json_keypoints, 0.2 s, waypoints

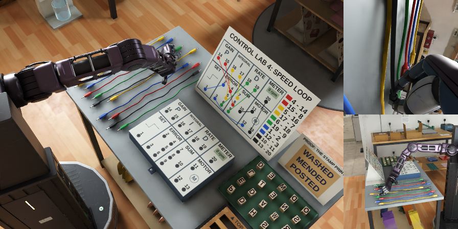R 253 -720 16, 25 -79 -56, 95 32 -3, 0, tips 7 31 104, 19 46 106, 5 37 58, -8 33 52, -17 33 47. Base. Camera -690 -291 1170, 49 -21 -85, -39 -92 1
{"arm": {"points": [223.4, -625.3, 83.2, 243.8, -723.2, 16.1, 262.7, -716.8, 15.5], "thumb": [7.2, 31.0, 104.1], "index": [19.3, 45.8, 106.1], "middle": [5.0, 36.8, 57.8], "ring": [-8.2, 33.4, 51.8], "little": [-17.3, 33.0, 46.8]}, "base": [0.0, 0.0, 0.000]}

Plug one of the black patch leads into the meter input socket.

{"arm": {"points": [222.6, -626.2, 78.9, 242.3, -723.6, 11.0, 261.2, -717.2, 10.2], "thumb": [14.3, 45.9, 99.2], "index": [16.9, 31.3, 99.9], "middle": [5.0, 36.8, 55.2], "ring": [-8.2, 33.5, 50.0], "little": [-17.0, 33.0, 45.1]}, "base": [-0.1, 0.0, 0.000]}
